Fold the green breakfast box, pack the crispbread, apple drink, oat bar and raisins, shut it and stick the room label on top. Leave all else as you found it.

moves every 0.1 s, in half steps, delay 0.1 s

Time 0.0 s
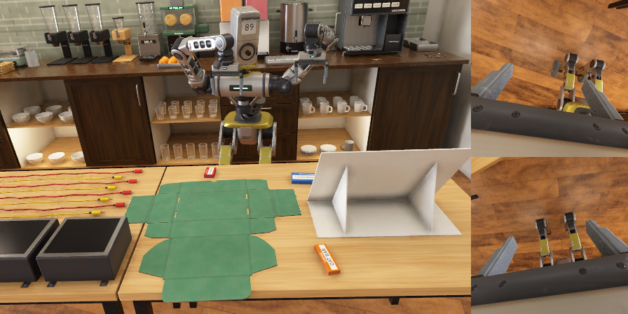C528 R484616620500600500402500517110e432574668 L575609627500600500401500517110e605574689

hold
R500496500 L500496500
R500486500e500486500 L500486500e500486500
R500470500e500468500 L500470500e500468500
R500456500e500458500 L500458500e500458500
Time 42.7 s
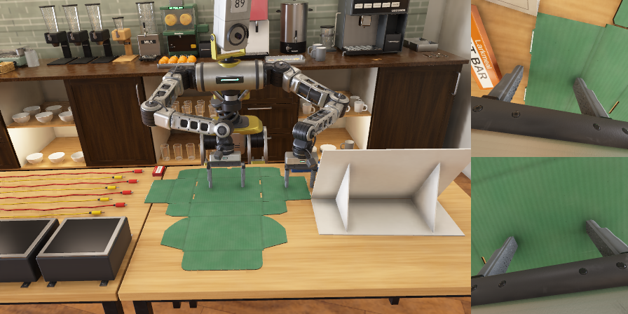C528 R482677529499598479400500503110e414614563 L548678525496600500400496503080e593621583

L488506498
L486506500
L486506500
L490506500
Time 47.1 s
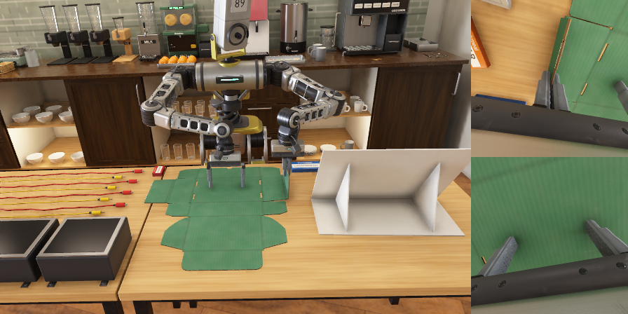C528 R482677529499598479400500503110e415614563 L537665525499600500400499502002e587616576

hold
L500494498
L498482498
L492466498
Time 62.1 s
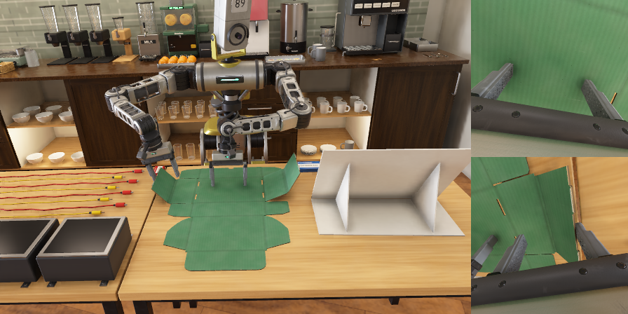C528 R428665527522598499402522502076e375607587 L484677531500598479400500503109e553622564

R526496497500500514486
R518504496500500518500
R508510496502500520482
R488512498502500520500
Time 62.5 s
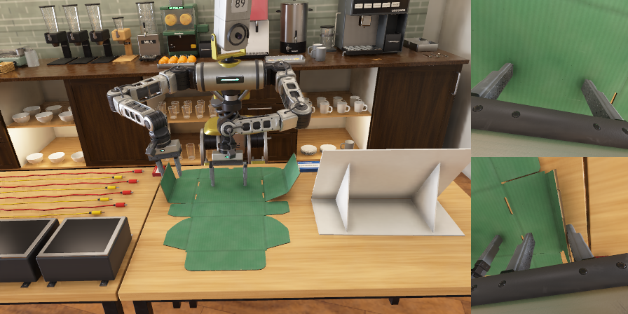C528 R433663527513599499401513503050e379606582 L484677531500598479400500503109e553622564

R474510499502500518500
R478506500
R492504498500500504500
hold
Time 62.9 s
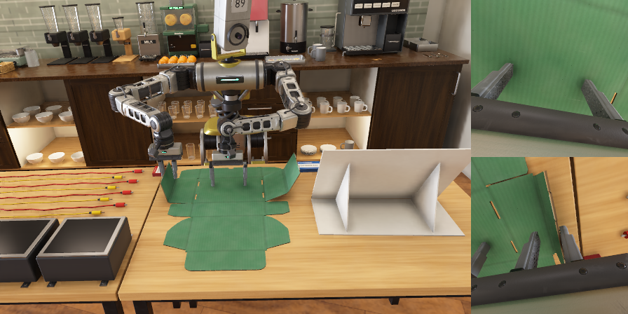C528 R430664527500600500400500503033e381605580 L484677531500598479400500503109e553622564

R500502498500500500468
hold
hold
hold
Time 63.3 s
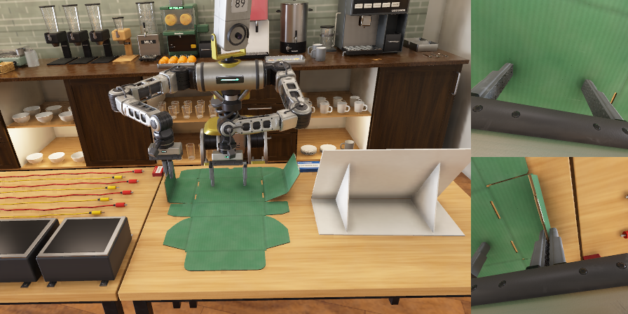C528 R430664527500600499400500502003e381605580 L483677531499598479400500503109e553622564

R496504496
hold
hold
R498496496
R500484496
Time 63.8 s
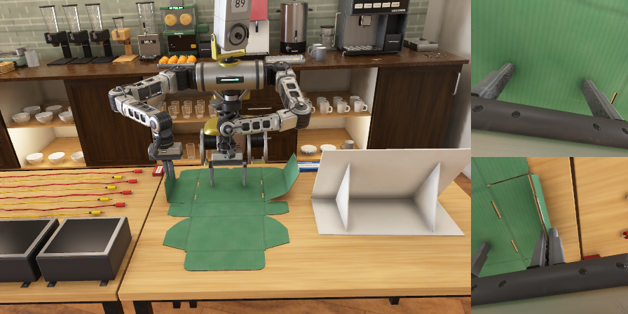C528 R430664527501600499400501502002e381605580 L483677531499598479400500503109e553622564

R506466496
R514452496
R526446497
R534448495
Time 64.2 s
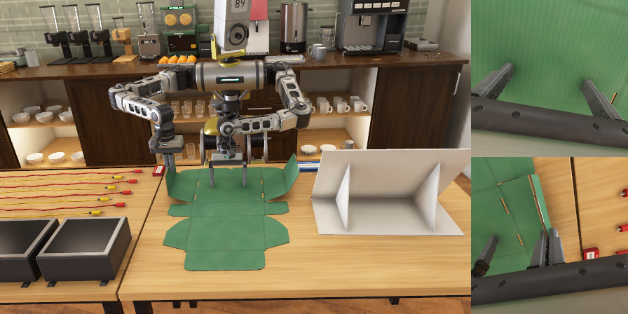C528 R432656527500600499400500502002e382602579 L483677531499598479400500503109e553622564

R542456495
R542466495
R530480497
R512496496
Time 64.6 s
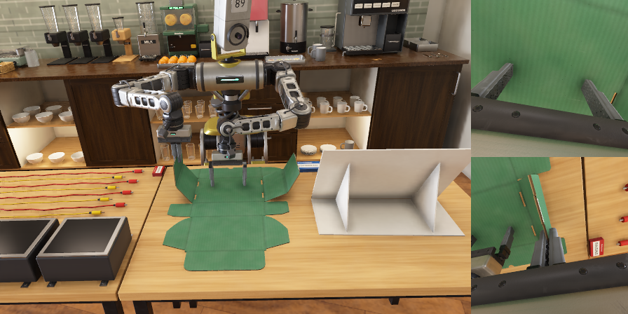C528 R441647527499600500400499502002e387598575 L483677531499598479400500503109e553622564

R488522496
R468540497500500498540 L498526502
R450532497500500496540 L498518502
R438508499502500498540 L498504502
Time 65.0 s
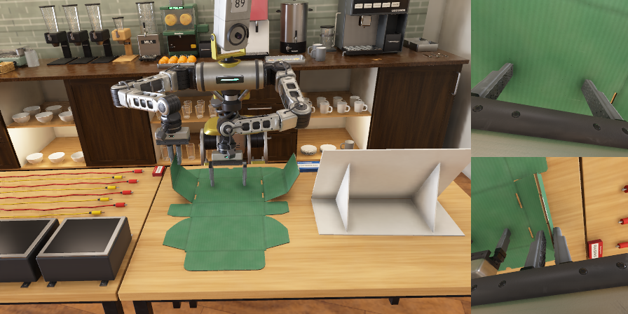C528 R435651527500600500400500502043e384600577 L483677531499598479400500503109e553622564

R444474501500502500517 L500478502
R464458499 L502454498e504470492
R490470490496500500500 L510456484498500500500
R513490476492500500500 L519474466498500500500
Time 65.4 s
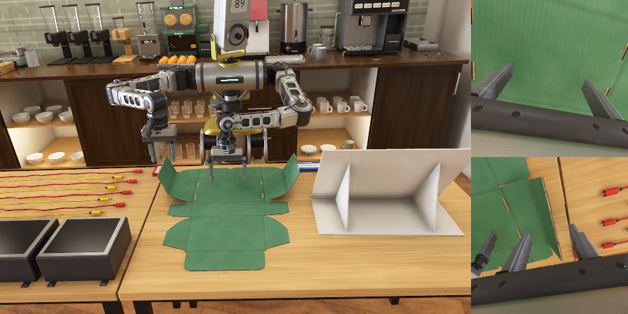C528 R427645527500600499400500503060e380598581 L484671531499598480400500503110e553620563

R533502457484500500500e520492482 L531480441496500500500
R547504441476500501540 L542472421494500500500
R552508429474500501540 L550470411492500502500
R550518427474500499521 L554472409492500502500
